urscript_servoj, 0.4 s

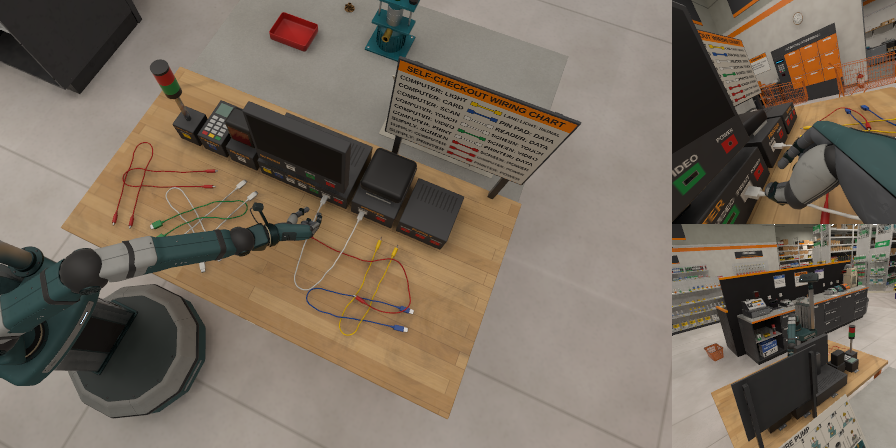R joints -47 59 64 -10 70, 610 641 942, 3 86 -50, 100 -3 1, 13, tips 15 27 125, 15 66 125, 6 43 74. Torso joints 570. Base. Camera 864 254 2088, -14 32 -94, 91 41 0
servoj([-0.8181, 1.0309, 1.1195, -0.1766, 1.2245])
rq_move(221)
set_thumb([0.015, 0.027, 0.125])
set_index([0.015, 0.066, 0.125])
set_middle([0.006, 0.043, 0.074])
set_torso([0.570])
set_base([0.000, 0.000, 0.0000])

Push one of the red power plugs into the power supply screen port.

servoj([-0.8048, 0.9713, 1.2004, -0.1976, 1.2225])
rq_move(222)
set_index([0.015, 0.065, 0.125])
set_middle([0.006, 0.044, 0.073])
set_base([0.000, 0.000, 0.0001])
